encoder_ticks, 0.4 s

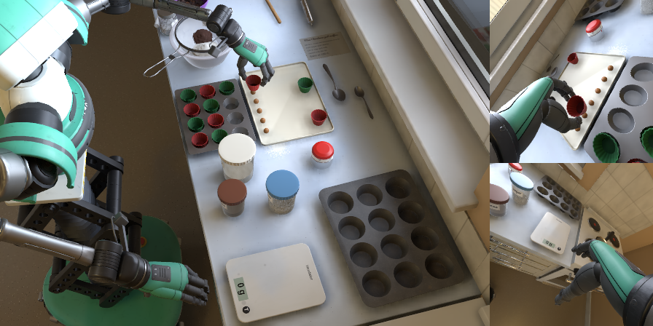R joints 27 146 -54 136 -44 13 163, 298 -435 193, 0 0 -100, 100 0 0, 96, tips 15 -12 123, 21 106 124, 4 106 125, -13 107 122, -28 104 102. L joints 49 60 -52 98 64 -55 9, 542 266 80, 1 1 -100, -92 39 0, 43, tips 15 -17 124, 24 -76 125, 6 -75 125, -10 -41 65, -21 -39 58. Torso joints 352. Base. Camera 421 -931 1338, 4 58 -82, 99 -10 -2
2359,3712,1432,3599,1545,2195,3903,96,15,-12,123,21,106,124,4,106,125,-13,107,122,-28,104,102,2608,2732,1451,3160,2781,1425,2152,43,15,-17,124,24,-76,125,6,-75,125,-10,-41,65,-21,-39,58,352,0,0,2048

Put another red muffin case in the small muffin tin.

2358,3712,1432,3599,1545,2194,3903,96,15,-12,123,21,106,124,4,106,125,-13,107,122,-28,104,102,2538,2811,1449,3317,2773,1460,2181,42,15,-18,124,24,-75,125,6,-76,125,-10,-41,64,-21,-39,59,351,0,0,2048
